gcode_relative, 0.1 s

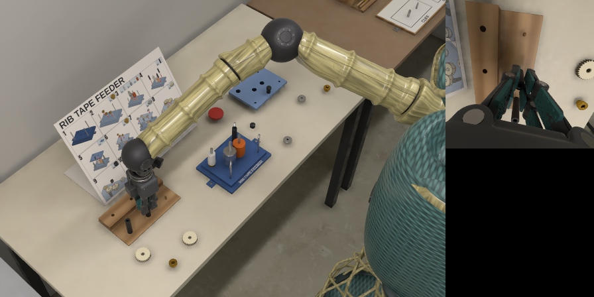R 774 256 65, 0 0 -100, -92 40 0, 11. Base. Camera 154 985 1486, 28 -56 -78, -89 -46 0

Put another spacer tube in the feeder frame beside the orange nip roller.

G91 G1 X0.0 Y0.0 Z0.0 A0.0 B0.0 C0.0 S0.0
